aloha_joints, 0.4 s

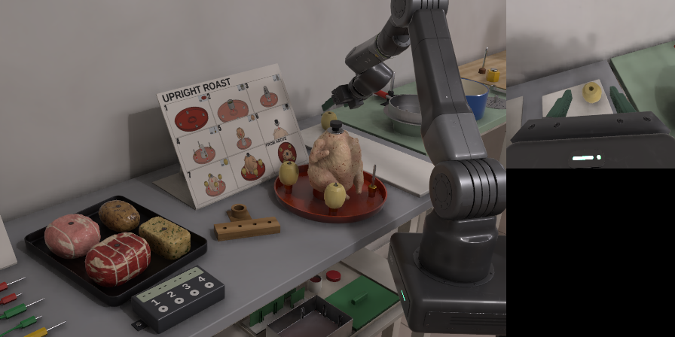R joints 76 52 66 43 18 128, 238 -725 106, 38 -65 -65, -86 -50 0, 72. Torso joints 503. Camera 485 1054 763, 0 -89 -45, -100 -2 2
[1.330, 0.910, 1.152, 0.755, 0.320, 2.226, 0.66, 0.503]

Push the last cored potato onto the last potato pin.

[1.329, 0.921, 1.140, 0.758, 0.316, 2.216, 0.66, 0.503]
